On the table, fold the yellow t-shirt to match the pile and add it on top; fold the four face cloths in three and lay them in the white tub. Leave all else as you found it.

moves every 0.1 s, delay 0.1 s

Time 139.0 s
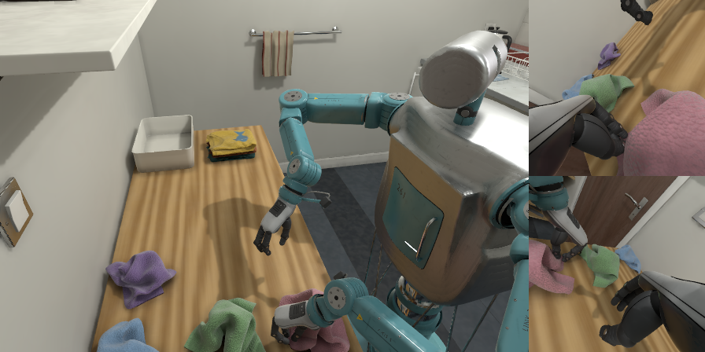C534 R507665409500600500421500439037t515521624i521573625m504573626e523601496 L514688359500600501599500487001t515465626i521448626m504448626e585633299

Lt501487496i499508497m500503498
Lt503471489i497518492m500507495
Lt505458479i496527486m501511493
Lt507457476i495529484m501511494
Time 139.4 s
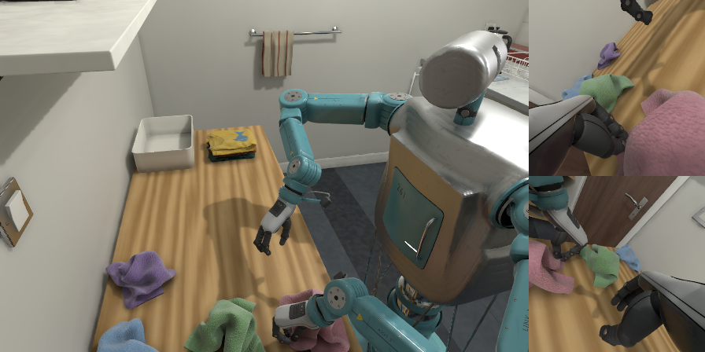C534 R507665409500600500421500439037t515521624i521573625m504573626e523601496 L515688359500600500599500487000t514462625i522450625m504453624e585632299

Lt507465479i496522486
L500502500
hold
L500503500
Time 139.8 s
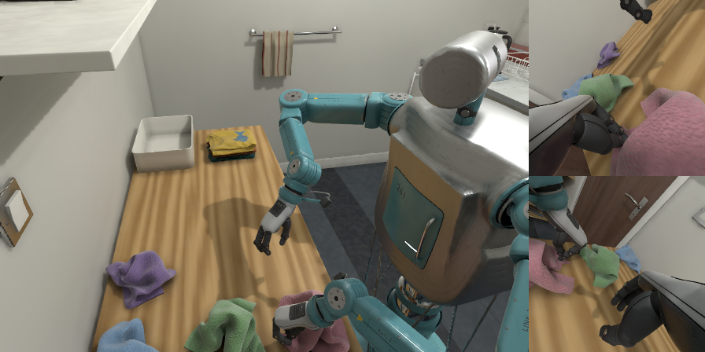C534 R507665409500600500421500439037t515521624i521573625m504573626e523601496 L515689359500600500599500487000t513451622i521457623m504452624e585633299

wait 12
L501501500t506474484i497516490m501508495
L501499500t504498498i500495501m500490501
L500496500t502526503i501471504m499475502
L499493500t502537503i502465502m499467502
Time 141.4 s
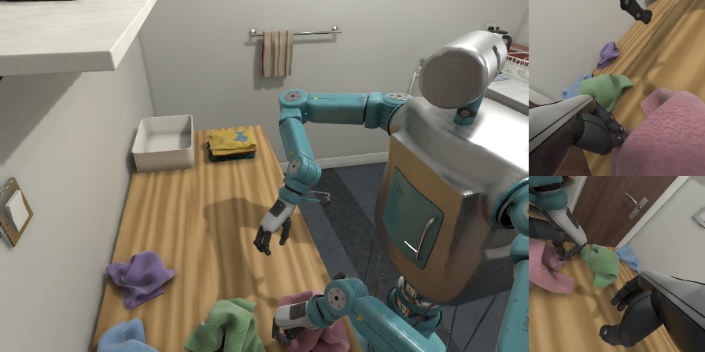C534 R507665409500600500421500439037t515521624i521573625m504573626e523601496 L515688359500600500599500487000t513451621i521454624m504447624e585633299

L499492499500501500500i501468502m501474500
L500492499t501520500i499482499m501487499
L500492500
L499492500i499497500m500499500
